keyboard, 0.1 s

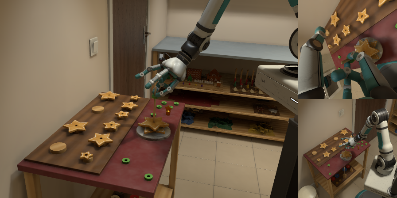R 43 387 1014, -61 76 -24, 79 53 -32, 70, tips 0 -93 146, 14 -5 147, -12 -17 93, -9 12 148, -86 -28 147. Base. Camera 566, 1 38 92, 100 -4 0

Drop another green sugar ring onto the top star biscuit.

> f15 x15
